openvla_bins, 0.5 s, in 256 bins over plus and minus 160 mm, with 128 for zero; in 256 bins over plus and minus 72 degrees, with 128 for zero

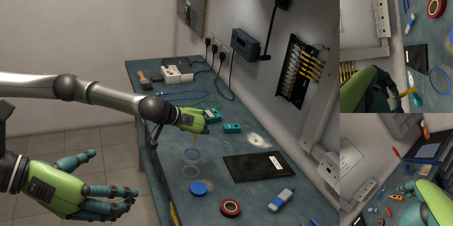R -107 108 540, 58 -3 81, 69 55 -47, 96, tips 15 -12 123, 21 106 124, 4 106 125, -13 107 122, -28 104 102. L 93 54 1037, 26 15 96, -94 -21 28, 0, tips 18 -36 106, 19 -54 108, 7 -44 68, -10 -41 60, -21 -40 54. Camera 784, 3 -83 -55

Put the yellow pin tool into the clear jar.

128 128 128 128 128 128 255 128 128 128 128 128 128 128 128 128 128 128 128 128 128 128 124 164 142 128 127 129 0 128 128 128 128 128 128 128 128 128 128 128 128 128 128 128
